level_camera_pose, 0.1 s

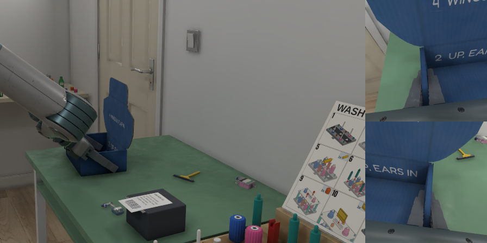R -217 518 1427, 70 63 34, 43 0 -90, 9. L -307 512 1645, 72 59 35, 43 0 -90, 9. Base. Camera 1298, 1 24 97, 100 -4 0
R446630607570563534543500410009 L423628661572559535543500410009 B500500500

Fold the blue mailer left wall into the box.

R446630607570562535544501410007 L423634662573557537545500411020
